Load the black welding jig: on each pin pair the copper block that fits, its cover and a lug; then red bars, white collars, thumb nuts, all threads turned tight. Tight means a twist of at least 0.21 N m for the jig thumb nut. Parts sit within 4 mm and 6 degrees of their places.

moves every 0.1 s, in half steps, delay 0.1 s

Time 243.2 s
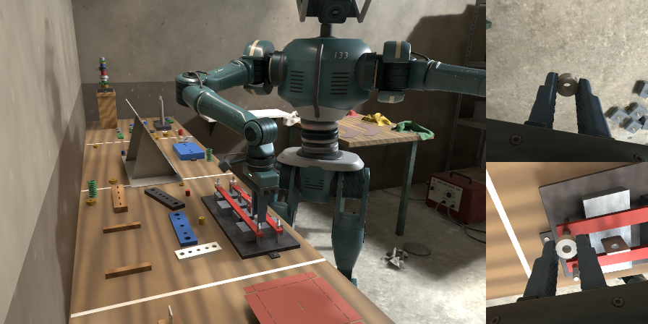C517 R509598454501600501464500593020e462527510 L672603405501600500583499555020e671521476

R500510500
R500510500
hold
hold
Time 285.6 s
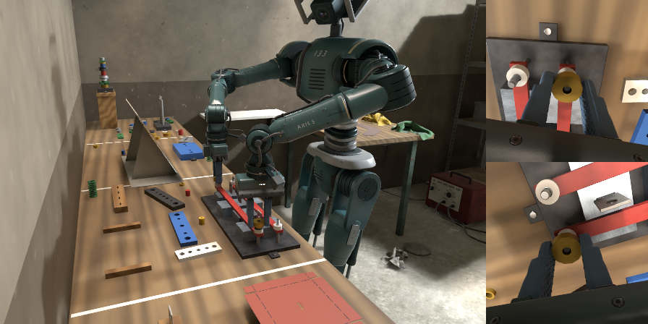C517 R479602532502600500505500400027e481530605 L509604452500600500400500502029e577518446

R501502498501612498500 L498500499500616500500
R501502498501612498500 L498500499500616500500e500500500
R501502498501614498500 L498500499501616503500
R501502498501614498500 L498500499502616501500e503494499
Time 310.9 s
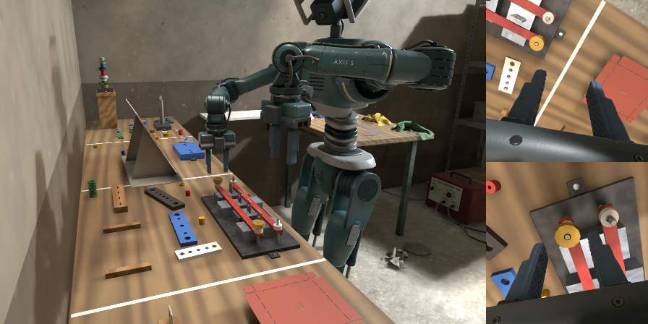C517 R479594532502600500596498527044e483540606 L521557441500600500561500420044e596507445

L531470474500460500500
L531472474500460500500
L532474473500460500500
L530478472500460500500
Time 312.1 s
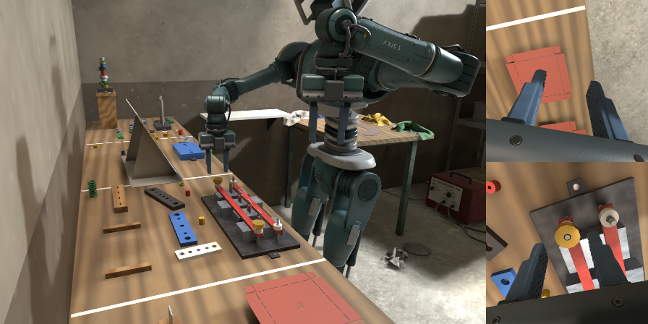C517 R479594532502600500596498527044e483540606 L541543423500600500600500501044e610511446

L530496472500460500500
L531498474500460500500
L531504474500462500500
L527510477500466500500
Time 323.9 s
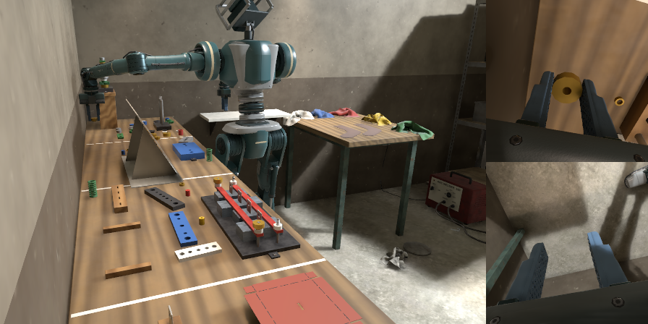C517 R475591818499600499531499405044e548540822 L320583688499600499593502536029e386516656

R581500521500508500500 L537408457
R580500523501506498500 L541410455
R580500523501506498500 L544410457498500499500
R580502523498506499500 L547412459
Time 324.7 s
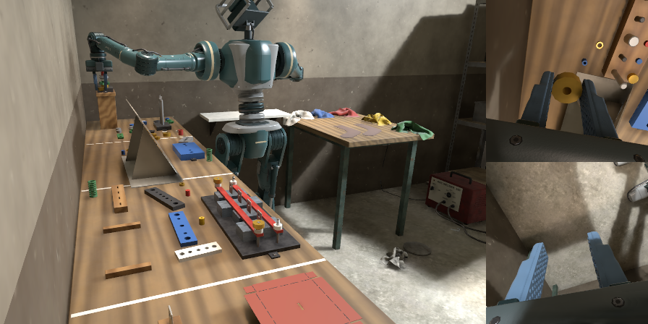C517 R511592827499600498520498402044e585536817 L339543677498600499593502537029e400512639

R575506520501506498500 L515470595e472448532
R566506519501506498500 L502488601e463464543
R557512515 L497508586e467478541
R545514512500504500500 L496518566500500500500
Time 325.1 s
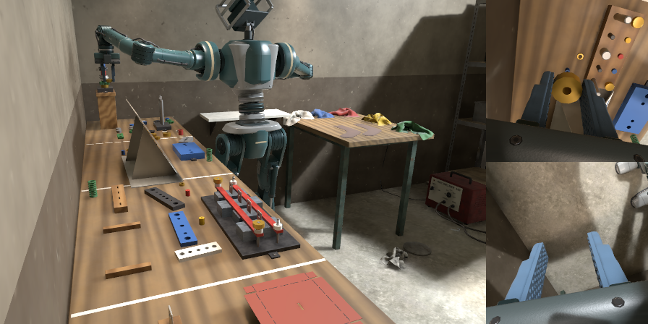C517 R523593831500600499516499401044e595533813 L341539695499600499593501536029e396505645

R531512508 L496520543
R514506504
hold
hold
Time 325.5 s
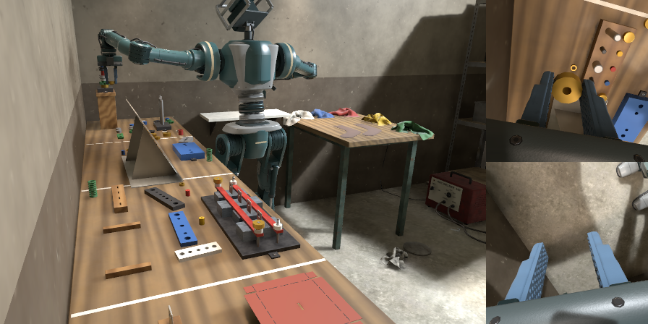C517 R529595832500600499515499401044e600532810 L340543702499600499593501536029e392505650

L500500500
B499500503
B496501511
B493502523
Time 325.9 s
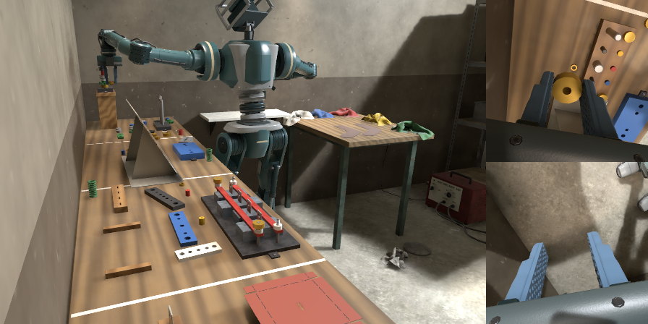C517 R527595832500600498516498401044e599532810 L340543700499600499593502537029e392505648

B489503536
B486504548
B483505558
B480505566
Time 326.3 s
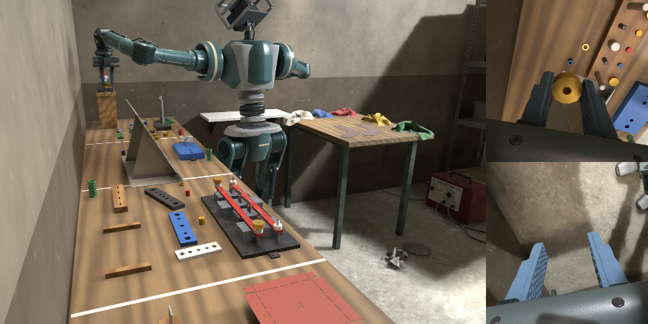C517 R515595828500600498526499404044e591532814 L343543677499600499588501547029e399505635

B478505573
B477505578
B476505580
B476505580
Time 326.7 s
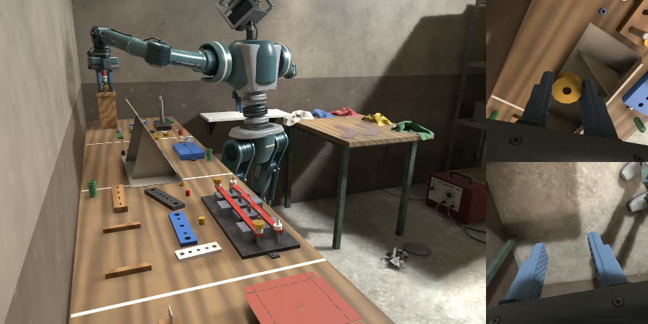C517 R490595816500600499549499413044e564532821 L360543628499600499574501567029e427505597

B477505579
B478505575
B480505569
B482505561
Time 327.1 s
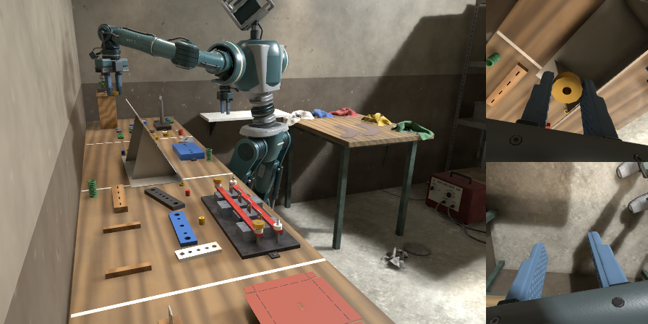C517 R473595802501600499565499424044e547532821 L381543592500600499560501580029e449505578

B485504552
B488503541
B491502529
B495502516
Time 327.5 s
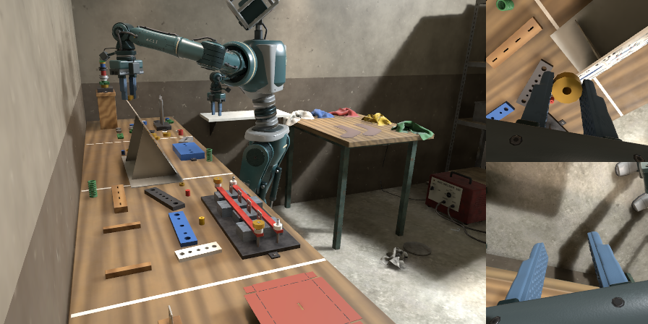C517 R461595789501600499576499434044e529532819 L402543568500600499547501588029e475505562

B498501508
B499503510
B497505520
B495509534
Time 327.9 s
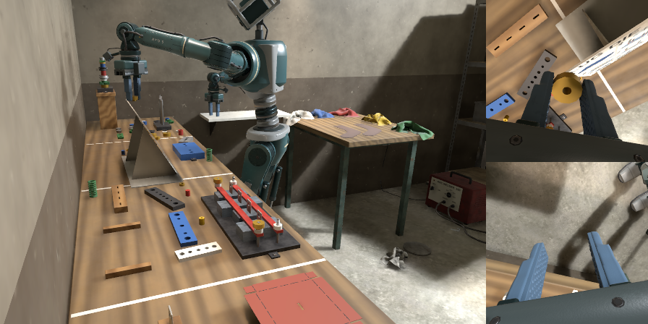C517 R457595786501600499578498437044e525532817 L407543563500600498544502590029e480505559

B492511546
B490514556
B489516564
B488517572
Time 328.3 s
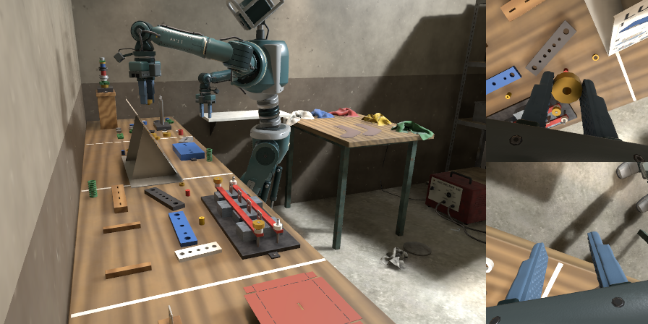C517 R446595771501600499585499448044e512532812 L425543543500600498532502595029e495505550

B487518577
B487519580
B487520581
B486519580
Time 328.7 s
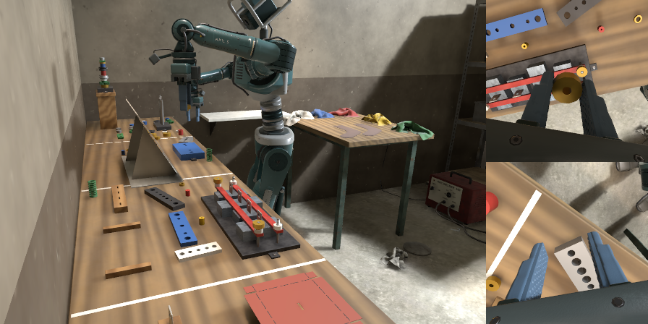C517 R432595742501600499595499468044e487532798 L462543515500600499510501599029e527505538

B486519577
B488517572
B489516566
B491514557
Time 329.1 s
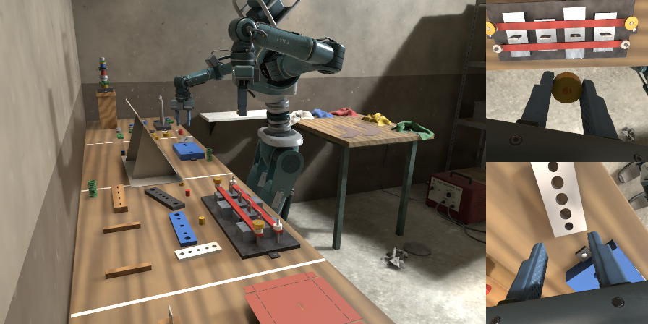C517 R424595708501600500600499492044e461532772 L507543495501600499486501599029e570505533

B492512547
B494509537
B496506525
B498503512
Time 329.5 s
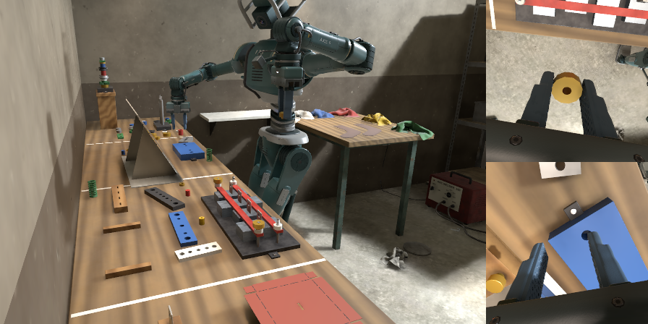C517 R423595693501600500600499503044e454532762 L529543490501600499475501597029e585505534

hold
hold
hold
hold
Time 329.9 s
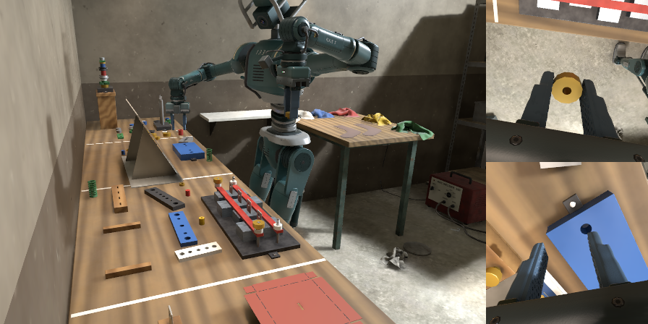C517 R423595691501600500600499504044e453532759 L531543490501600499474502597029e589505535

R486486517500504500500
R471474538500508500500
R452476560500512500500
R442490577500516500500
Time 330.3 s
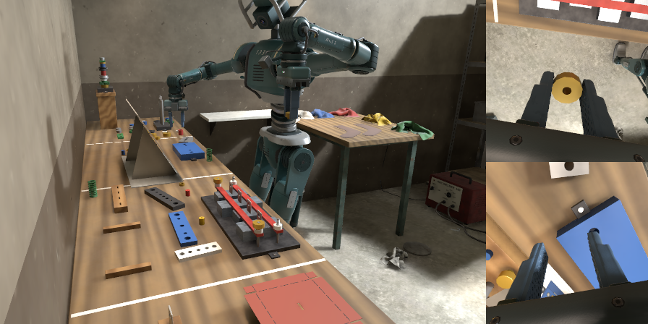C517 R419592696501600500600499500044e454530761 L531543490501600499474501597029e589505535

R433502586500518500500
R433510590500518500500
R433516590500518500500
R432520587502518501500
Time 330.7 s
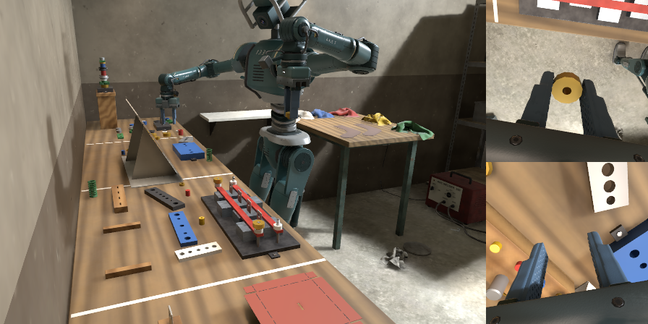C517 R405592714502600499599498487044e458527765 L531543490501600499474501597029e589505535

R432526587502518501500
R435532584502518501500
R441542578500516500500
R450548568500514500500
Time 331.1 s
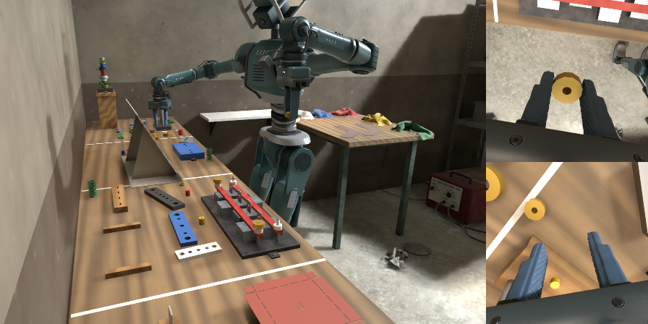C517 R391598731501600499597498475044e457529764 L531543490501600499474501597029e589505535

R468554543502508501500
R486554517502504501500
R497538501
hold
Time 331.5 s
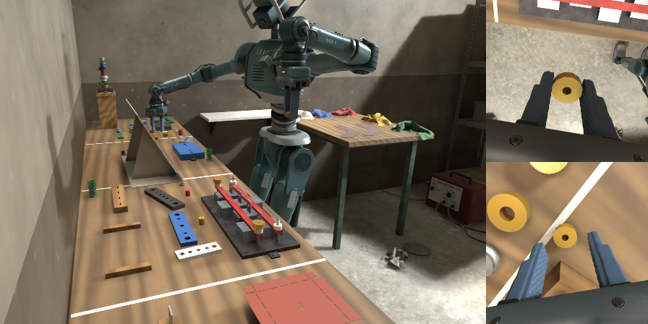C517 R385609739501600499595498469044e454533760 L531543490501600499474501597029e589505535

R500502500
hold
hold
hold
R498518496499500502500
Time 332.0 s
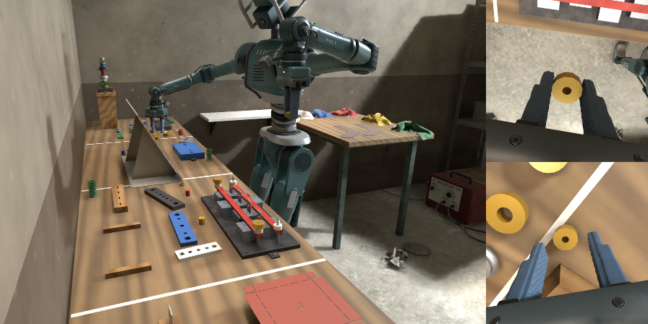C517 R385609739501600499595499469044e454534759 L531543490501600499474501597029e589505535

R493534493498500503500
R494540494
R498532496
R501524498
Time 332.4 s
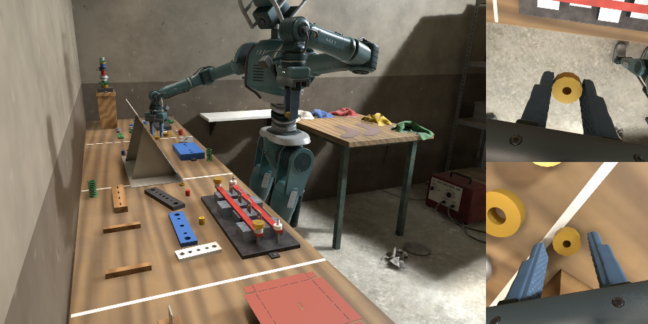C517 R384616738500600498595500469044e453536758 L531543490501600499474501597029e589505535

R500516500
R500508500
hold
hold
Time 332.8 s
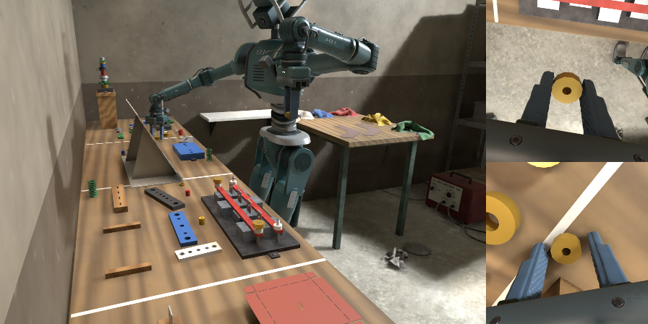C517 R384618738500600498595500469044e452538756 L531543490501600499474501597029e589505535

hold
R500500500500500500460
R500500500500500500460
R500500500500500500460
R500500500500500500466
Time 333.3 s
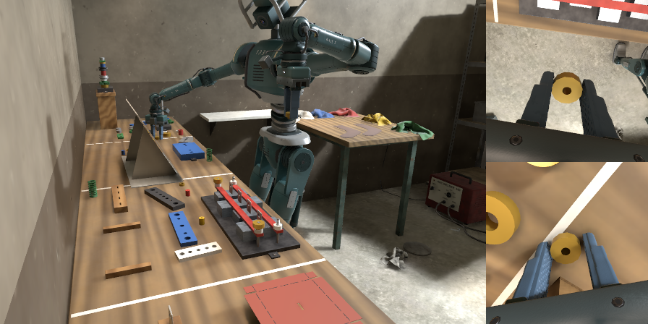C517 R384618738500600498595500469030e452538756 L531543490501600499474501597029e589505535

hold
hold
R500484500 L492496505500496500500
R499456502e503474514 L475492513500490500500
R498426499 L460490522500484500500
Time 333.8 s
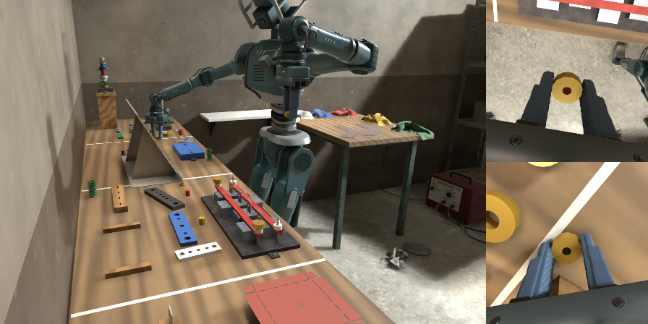C517 R384615738500600498595500469029e453536758 L529542491501600499471501596029e588505534

R502406494500498500500 L446494529500478500500
R514412471500490500500 L435500535500472500500
R529436436500480500500 L430504536500470500500
R542460408500472500500 L429508538500470500500
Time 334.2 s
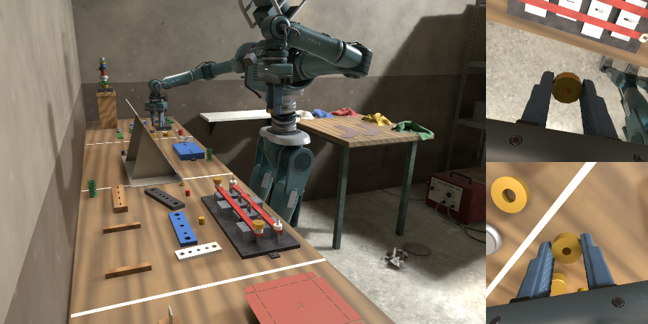C517 R386599734499600498596500474029e455530762 L518542496501600499456502590029e582507531

R546472399500470500500 L429512538500470500500
R547478397498470499500 L429514538500470500500
R546482394498468499500 L429516538500470500500
R546484394498468499500 L427520536499470502500
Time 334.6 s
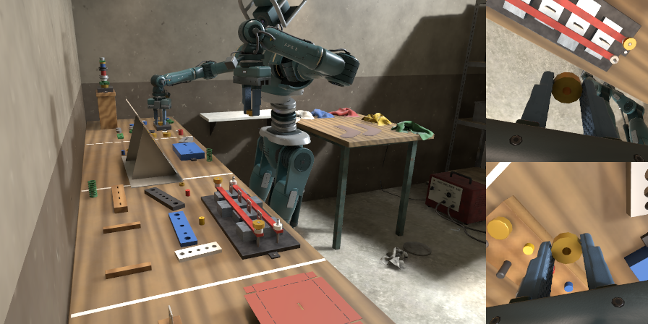C517 R396593713499600498600501495029e454529762 L503544504502600499438502579029e571513526

R548486395500468500500 L427522536501470503500
R548488395499468502500e470504465 L429526538502468501500
R549488394499468502500 L429528538500468500500
R549488394498468499500 L430532536500470500500
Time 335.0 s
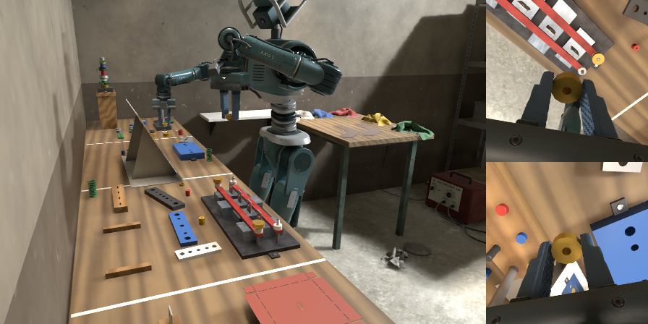C517 R407590689499600498598502521029e448531753 L486550513502600500420502561029e555521523

R548490395498468499500 L430536536499472502500
R548492395500468500500 L432542535499472502500
R549492396500468500500 L435546535500472500500
R549492394500468500500 L437550531502474501500e450522508
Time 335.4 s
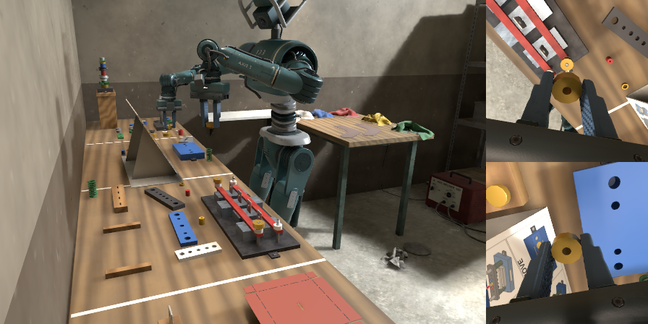C517 R418588667500600498590501544029e440534740 L472559520502600500410502543029e542527524

R549494394500468500500 L440556531502476501500
R549494394500468500500 L444560528499478502500
R549496396498468499500 L451566525499480502500
R549498396497468501500 L457570523500482500500
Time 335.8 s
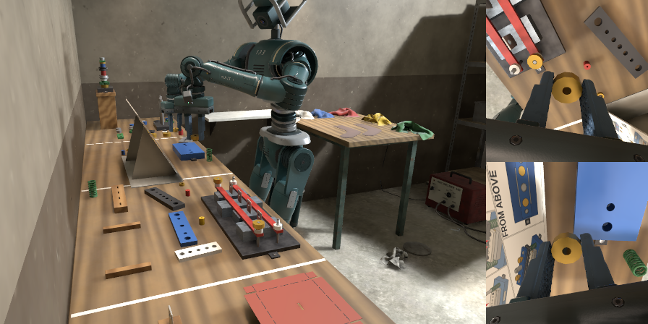C517 R427587648500600499579501561029e436536726 L461570526502600500404502529029e534531526

R551500395499468502500 L465574518500484500500
R549502396499470502500 L473574513500488500500
R546506401500470500500 L480572509501492503500
R539512416500474500500 L488564507
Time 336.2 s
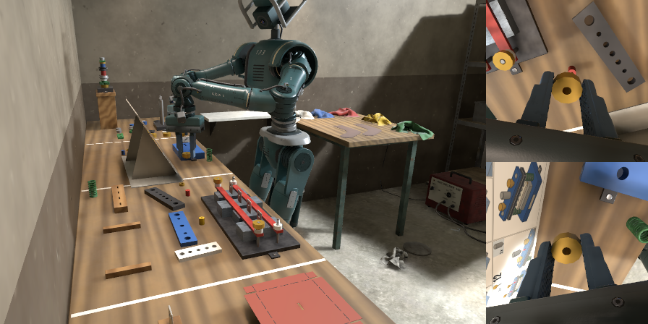C517 R438588624500600498561502579029e435538700 L454587529502600500402502519029e528539530

R532520435499480502500 L495554504500498500500
R520518458499488502500 L496538502
R507510481
L500502500
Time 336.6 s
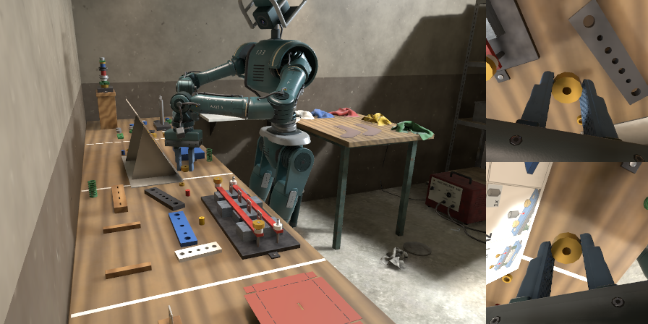C517 R443591615499600498553502585029e437539691 L453596530502600500402502518029e527542531

hold
hold
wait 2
B499504505
B496512513
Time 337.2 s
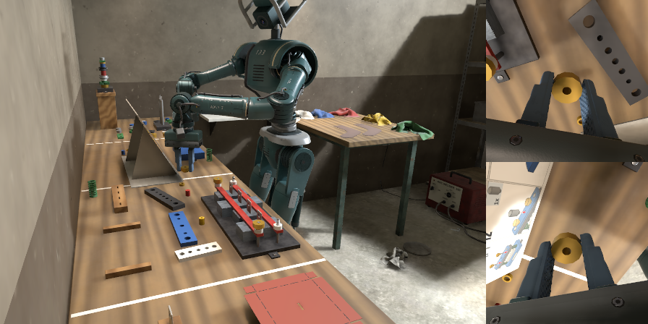C517 R443591615499600498553502585029e437539690 L453596530502600500402502518029e527542531

B493520523
R505498496 B490527531
B489530535
B489531536
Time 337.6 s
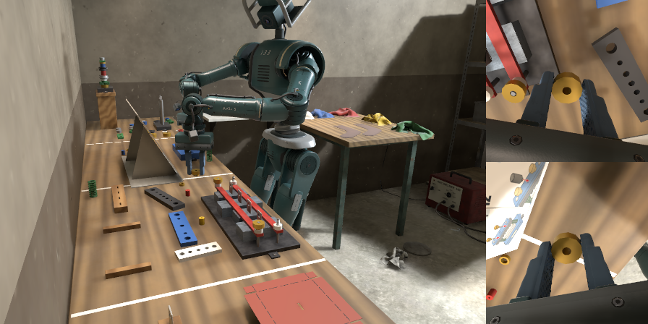C517 R450591603500600498548502588029e440539679 L466595519502600500401502512029e539542525

R500500500 B490529533
B492524528
B494517520
B497509511
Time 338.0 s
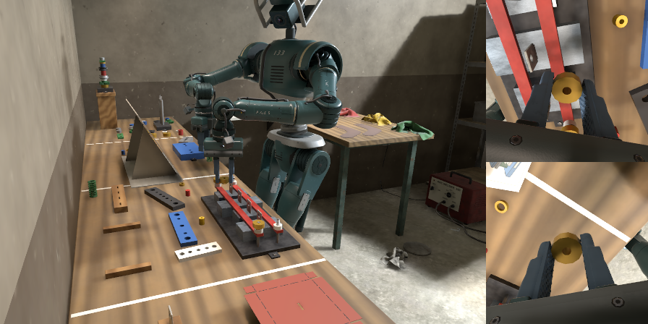C517 R465591585500600498540502592029e447539659 L488596503502600501400502503029e561542516

B500505506
B504508510
B507515520
B509524531
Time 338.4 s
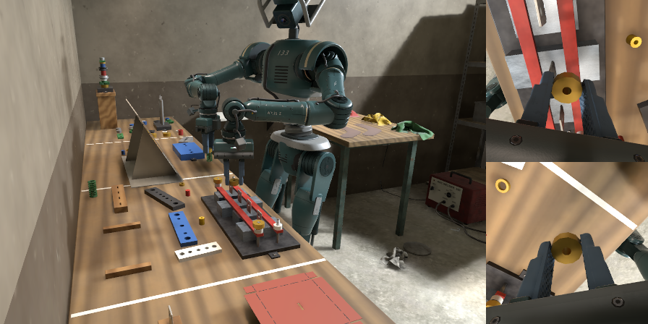C517 R468591579500600497536502593029e448539649 L495595497502600500400502499029e569542511

B511530538
B512534542
B513534543
B512533541
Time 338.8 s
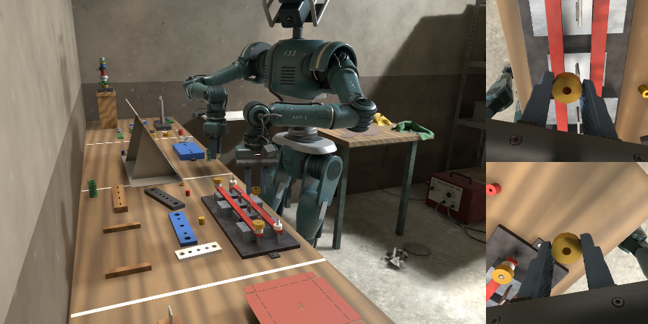C517 R477591559500600498527502596029e450539630 L511595481502600501401502489029e582542503

B511529537
B509524530
B507517522
B503509512
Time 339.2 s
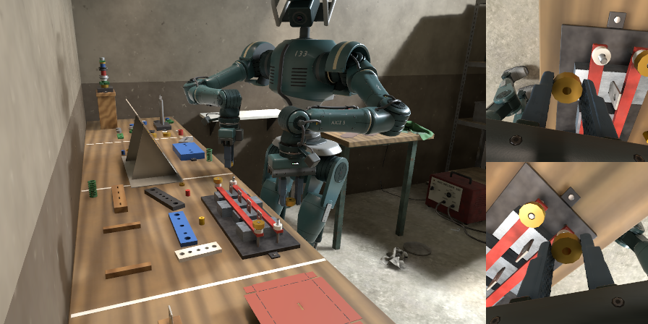C517 R490591536500600498516502599029e455539602 L533596462501600501402502478029e602542492

hold
hold
hold
hold
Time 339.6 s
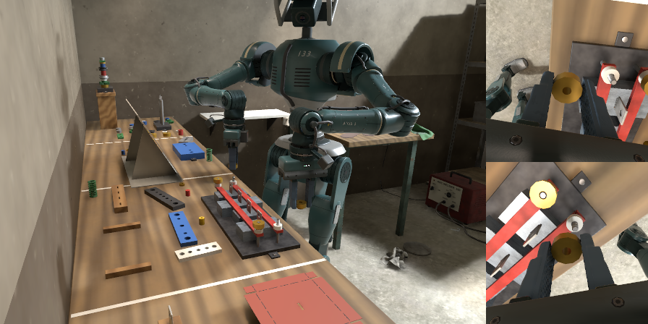C517 R492591535500600498514502599029e456539601 L536595461502600501403502477029e603542492

hold
hold
L497498501500498500500
R501504506 L482496495500486500500
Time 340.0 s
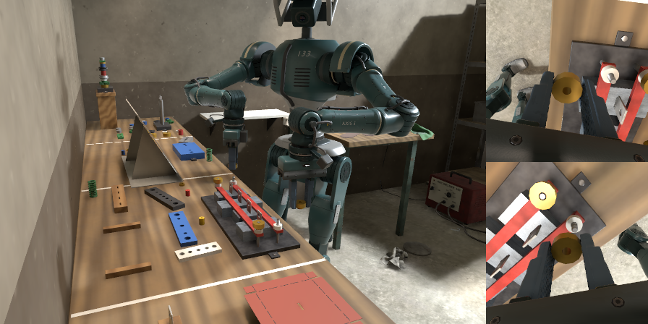C517 R492591534500600498515502599029e456539601 L536595461502600501403502477029e603542492

R502508511503500499500 L464494489499474502500
R501516513 L451498488499468502500
R502520508503500499500 L449508487499466502500
R502522504503500499500 L454520487499466502500
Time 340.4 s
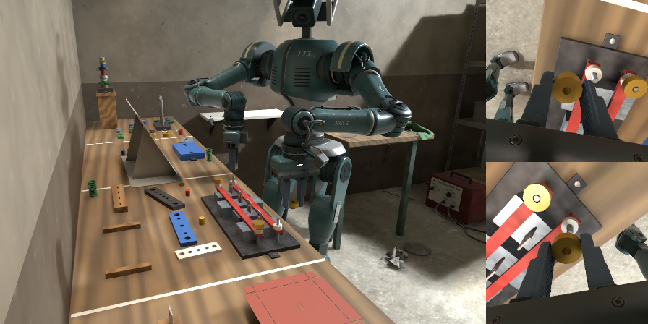C517 R492593536500600499515501599029e456540602 L530595459501600501407501462029e596543492

R502518501 L463526488499472502500
R500510500 L478518493499484502500
hold
hold
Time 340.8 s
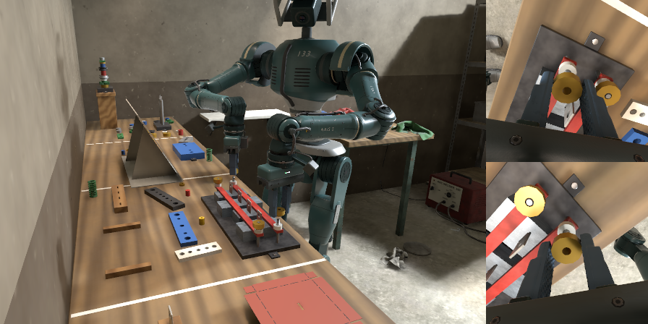C517 R492597537501600500515499599029e456542602 L522599457500600501416501445029e588545493

L502500501
R500500500
R499504502 L500504500
R499508502 L502508501501500498500
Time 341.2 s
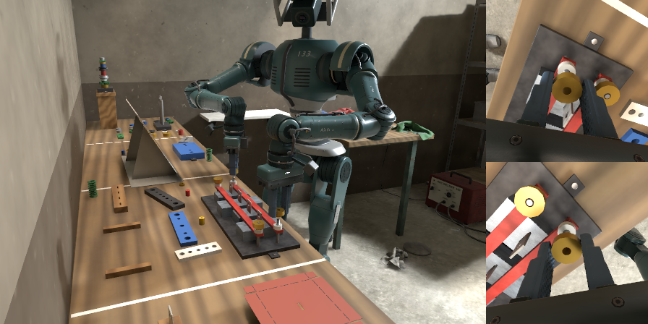C517 R492597537501600500515500599029e456542602 L522600457500600500417500445029e588545493

R500512500 L501512503
R500514500 L499514502
R500514500 L500514500
R500512500 L500514500
